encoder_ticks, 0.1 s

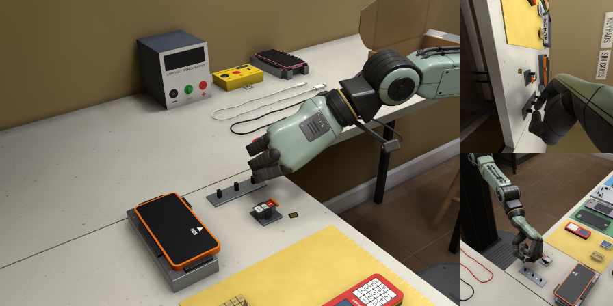R joints 19 -6 99 -6 -35 -53, 573 -214 36, 27 -68 -68, 94 35 3, 0, tips 22 43 129, 25 66 131, 8 52 86, -14 49 77. Torso joints 738. Camera 893 336 461, -36 -77 -52, -89 46 -6
2268,1981,3169,1980,1655,1447,0,22,43,129,25,66,131,8,52,86,-14,49,77,738

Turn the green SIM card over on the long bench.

2307,1964,3176,2154,1674,1229,0,23,45,128,25,65,130,8,52,86,-14,49,77,738
